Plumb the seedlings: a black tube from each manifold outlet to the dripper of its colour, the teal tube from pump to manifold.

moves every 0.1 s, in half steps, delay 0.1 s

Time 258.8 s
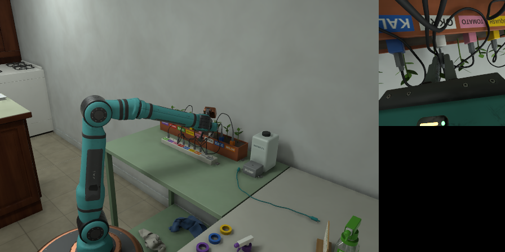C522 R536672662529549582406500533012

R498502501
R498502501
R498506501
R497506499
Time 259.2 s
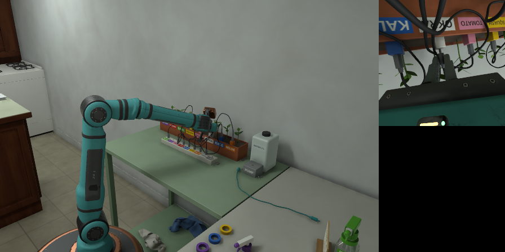C522 R536673662529549582406500533012

R497506499
hold
hold
R500506500
R500510500
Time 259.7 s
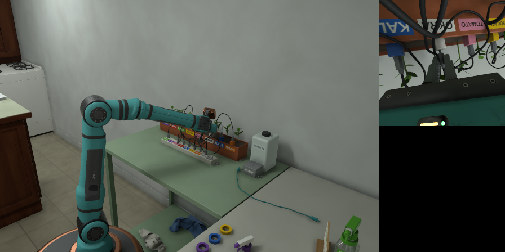C522 R536673662529548583406500533012

R500516500496500501500
R499520503
R499526503494500502500
R499530503
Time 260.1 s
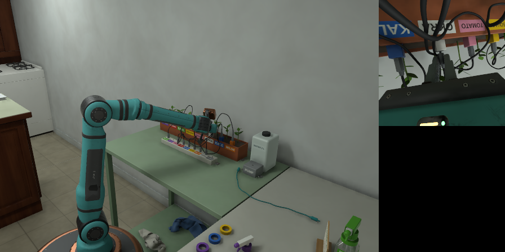C522 R536674662529548583406500533012

hold
R501522502
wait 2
R498510501496500501500
R498498501498500501500
R497496499
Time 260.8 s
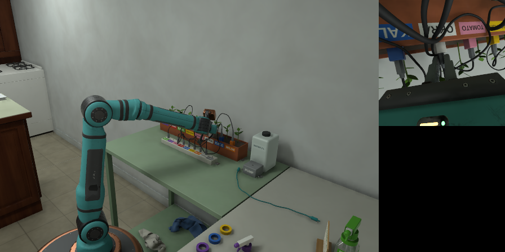C522 R536675662529548583406500533012

R497494499
hold
hold
R497496499502500499512
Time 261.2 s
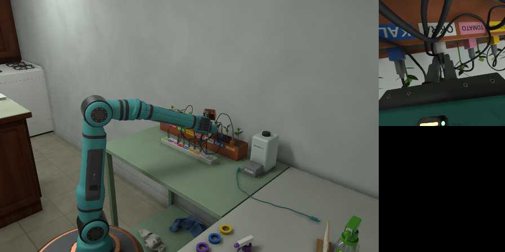C522 R536675663529549582406500533012

R497496497
R493490486
R490478472
R480458450500504500500
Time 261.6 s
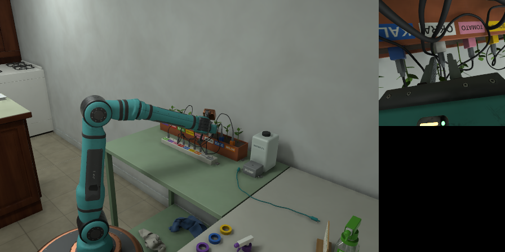C522 R535674661529549583406500533024

R474440431498508501500
R467418412498514501500
R462404408498520501500
R441402431498524501500
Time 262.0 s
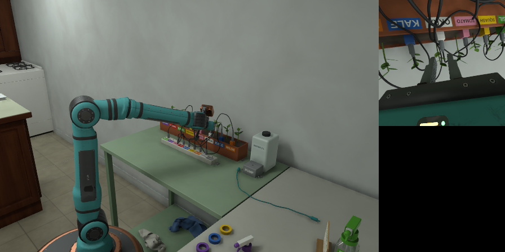C522 R531663648533549580408500538024

R415408469496526502500
R393428518496528502500
R386448554496528502500
R395468569498526501500
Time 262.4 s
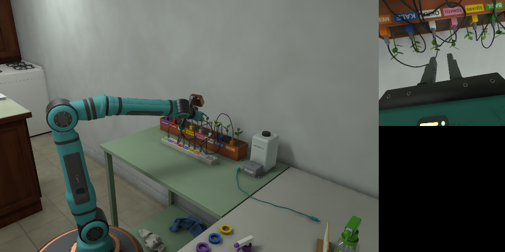C522 R516648644546551573415500553024

R409478569498524501500
R421484564498522501500
R425488563498522501500
R428488563498522501500
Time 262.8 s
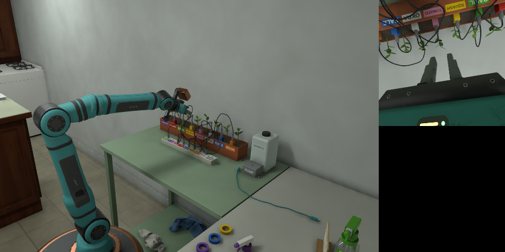C522 R499645657556552564424500565024

R430490563499522501500
R428492566499522501500
R426492570500524503500
R420490576500526503500
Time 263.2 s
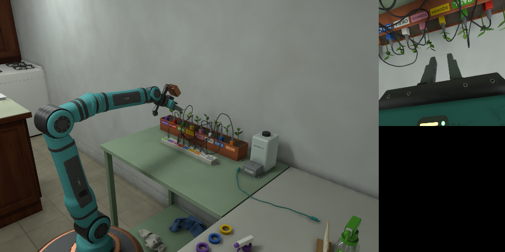C522 R486643669564554555434501575024

R413492584499530502500
R408494593499532502500
R403496600499534502500
R402496604501536503503
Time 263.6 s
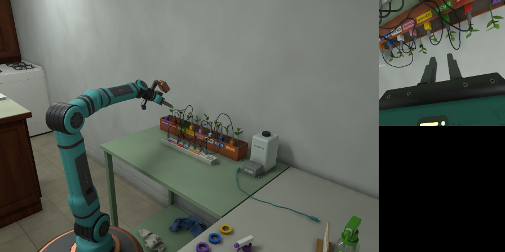C522 R471642685572555542449500586024

R403498606500536504500
R404498607498536504500
R406502609498536504500
R409504610499534504500
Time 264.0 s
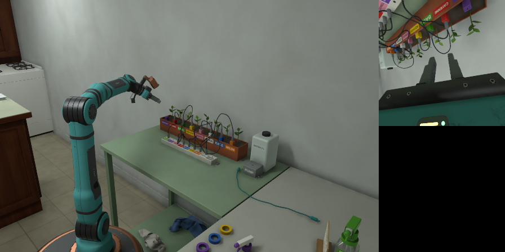C522 R453642705579557524470500595027

R414508615499534504500
R421510618499534504500
R431516622500534502500
R443524626500532502503
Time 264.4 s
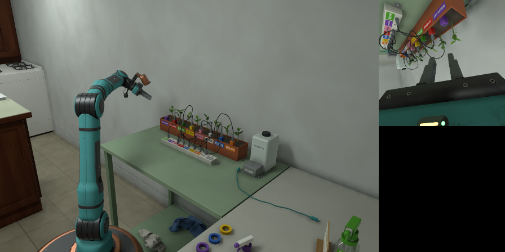C522 R437644726581558507492500600027

R467536628500532502500
R495550626500530504500
R537564615500530504500
R568572600500528504500
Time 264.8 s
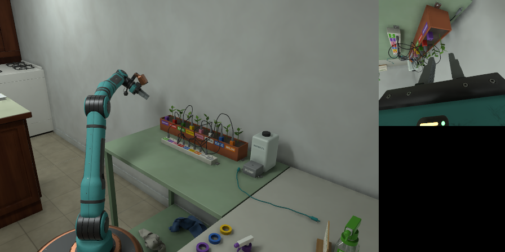C522 R431651750579560490512500599030

R588582585502526502500
R589586573502522502500
R579584556502518500500
R565574541500514500500
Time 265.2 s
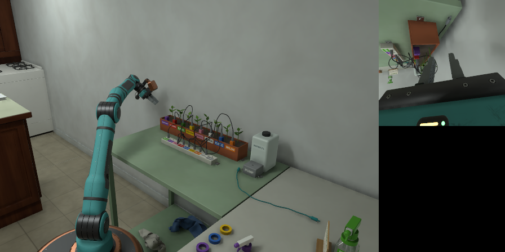C522 R446667766576562478527500596030

R546558522500510500500
R531540511
R513520502
hold
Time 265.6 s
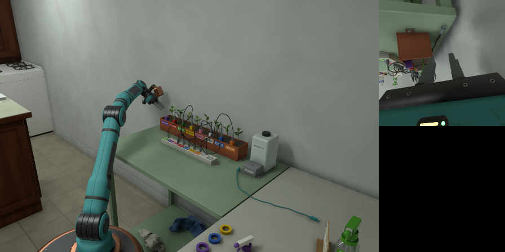C522 R454678770574562474533500594030

hold
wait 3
R501496496
R502494495
hold
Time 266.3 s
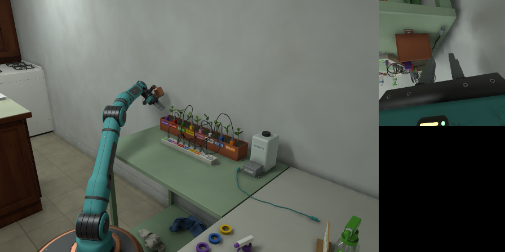C522 R455678770574562474533500594030

hold
hold
R509514495
R523532492
R541558490
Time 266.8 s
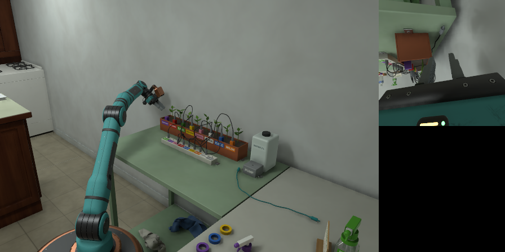C522 R455678770574562474533500594030

R554574490
R557582489
R557578487
R546560486
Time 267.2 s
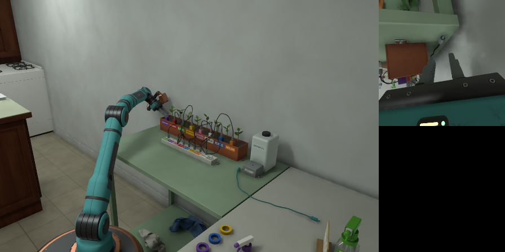C522 R464691769574561474533500594030

R532542489
R523528492
R520520491
R514514493
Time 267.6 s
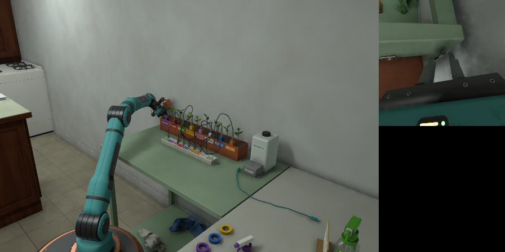C522 R471701767574562474533500594030

R509506495
hold
R501498497
R501496496500500500470
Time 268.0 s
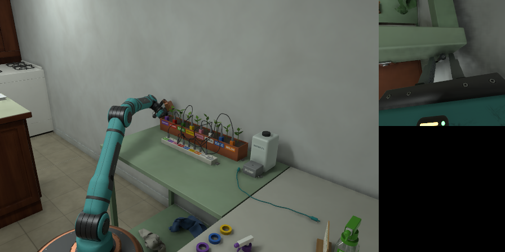C522 R473703767574562474533500594030

hold
hold
R499498498
hold
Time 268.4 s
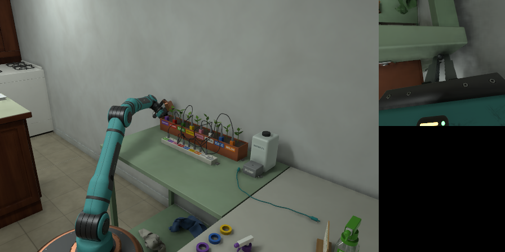C522 R473703766574561474533500594012

hold
R496480499
R492458501
R486424503
R484396501500498500500
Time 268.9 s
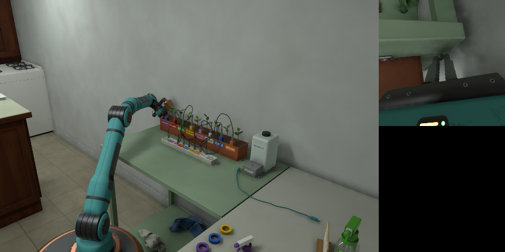C522 R472699767574562474533500594012

R477366500500492500500
R472346497499484498500
R462336494501474496500
R456336492501468496500
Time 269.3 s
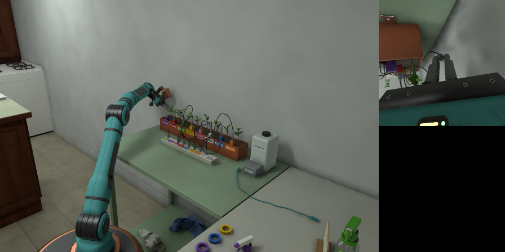C522 R468676767576561478527501596012

R451338492500462494500
R451338491500458492500
R454340486501456490500
R455340483501454490500
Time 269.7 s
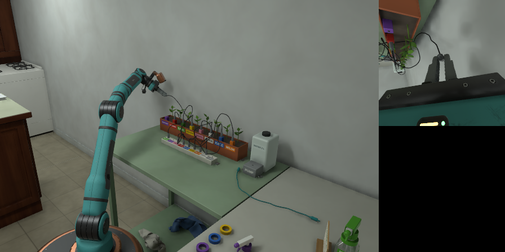C522 R459647766581558497503500600012

R456340480502454488500
R457340479503454488500
R457342477504454488500
R458342476505452489500
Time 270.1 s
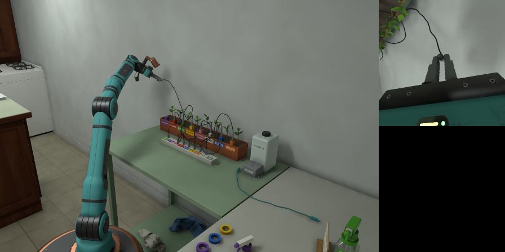C522 R451618763582552521475501597012

R459342475505452489500
R459342473505452491500
R454346467507452494500
R446356453504452498500
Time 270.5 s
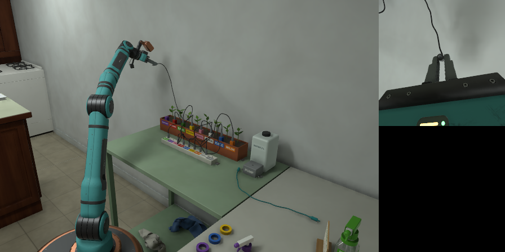C522 R443590759575547546448501585012

R429386426503458499500
R411422400499466504500
R399464376497476506500
R396490366493482507500
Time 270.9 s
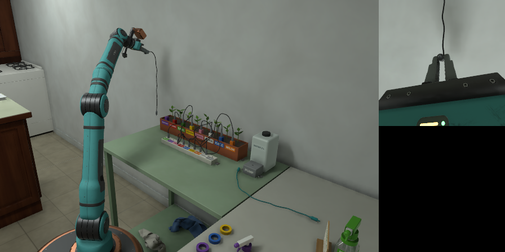C522 R430571746562546564428500570012

R406510358491484508500
R416516355490480509500
R435518346489474509500
R448516342489468509500
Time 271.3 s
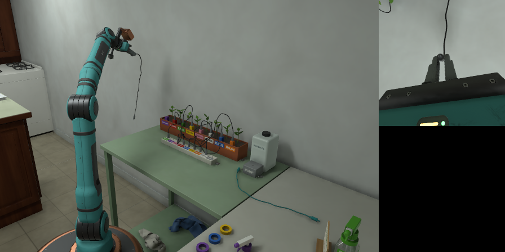C522 R413573720552552568421500561012

R464516338490462507500
R479518339490456507500
R497526341490452506500
R514536347489452505500
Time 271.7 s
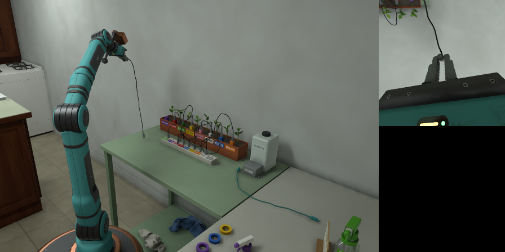C522 R407576692532558575408500540012

R529542369491456504500
R536546389490462503500
R543550408490466500500
R548552419492468499500
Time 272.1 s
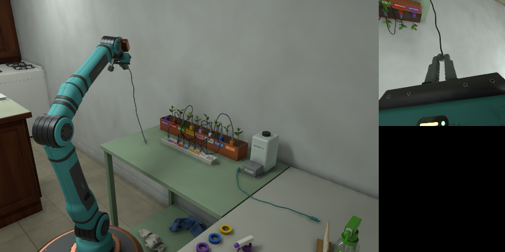C522 R413584668510563577401500514012

R552554426492470499500
R556558429492470500500
R561564431492472500500
R567568432492472500500
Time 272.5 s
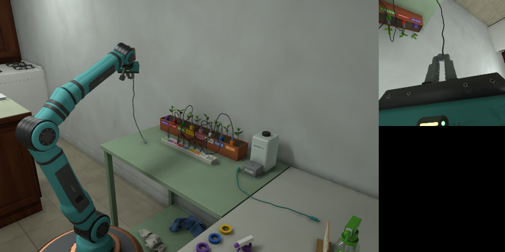C522 R423595655495566575400500494012

R570576430492472497500
R574584427492472497500
R576594424494472499500
R581602420494474499500
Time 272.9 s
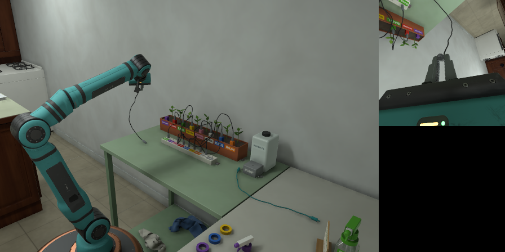C522 R436609642483568571403500477012

R584610417494474498500
R585616415494476498500
R584620417496478499500
R583622417496480500500
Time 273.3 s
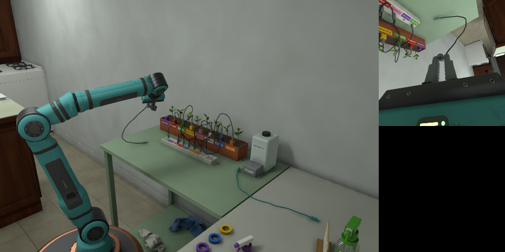C522 R451629627473569567408501461012

R584624419496480500500
R581626419496482500500
R581628420496482498500
R577630421496484498500
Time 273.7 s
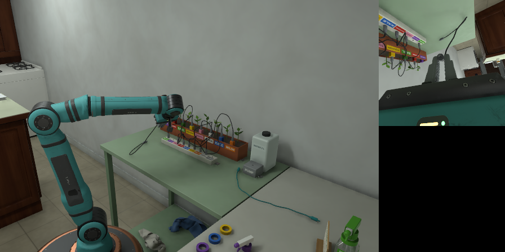C522 R466651612465570563413500451012

R577630422497484498500
R574632426496486500500
R573634428496490500500
R567636434497494501500
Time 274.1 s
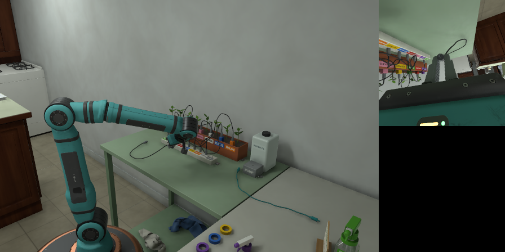C522 R480675599460570559418501443012

R557630443
R545612454
R534584466496498499500
R521552478
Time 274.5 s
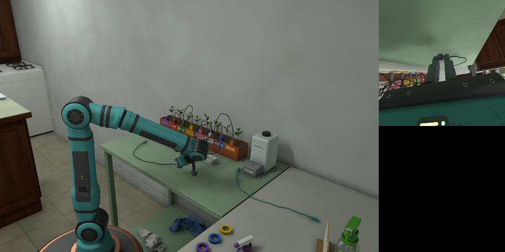C522 R490697589458570558419500442012

R510528490498500499519
R502512497498500499500
hold
hold
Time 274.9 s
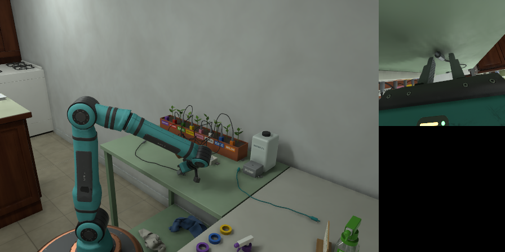C522 R493703586458570557419500441031

hold
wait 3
R496498502
hold
R496498502
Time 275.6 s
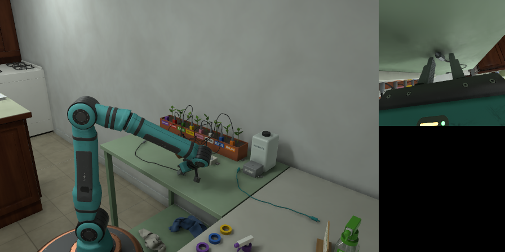C522 R493703587458571557419500441031

hold
hold
R494480505
R490460510498502499500
R481444526495516496500
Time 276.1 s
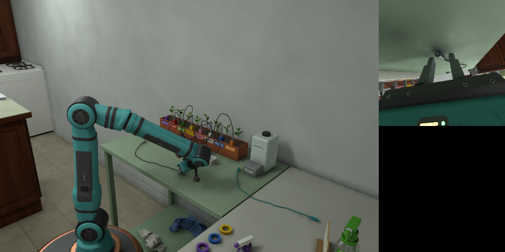C522 R492701587458571557419500441031

R471442541490532493500
R459446557484548491500
R454452565480558490500
R451462572478564491500
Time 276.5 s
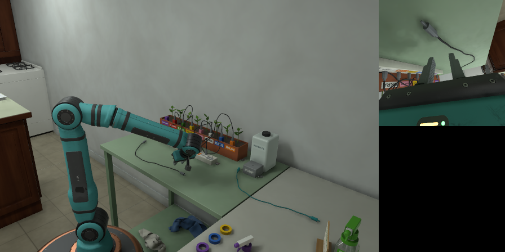C522 R487692595473576559409499459031

R451470571477566493500
R454478568478568496500
R457482564478568498500
R458484562478566501500
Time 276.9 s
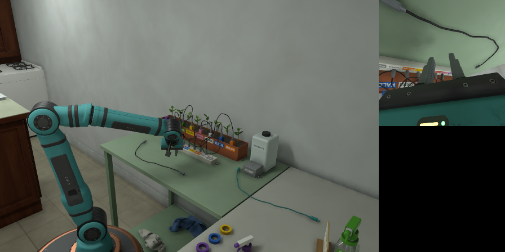C522 R479687608499585552400499500031

R459484560476566503500
R459488559477566506500
R460490558477566508500
R460490558480566510500
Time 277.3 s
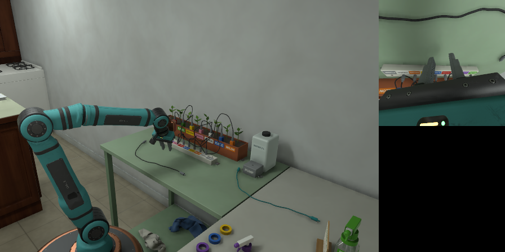C522 R471685619515593535409500540031

R462492557482568513500
R460492556482568516500
R460494555484568518497
R459494555486568520497
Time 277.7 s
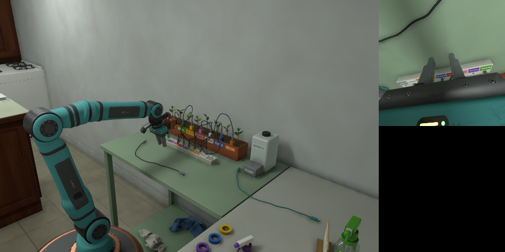C522 R464684629518597516433500574031

R459494554488568521500
R460494555489568524500
R461494556492568525500
R460496558495568526500
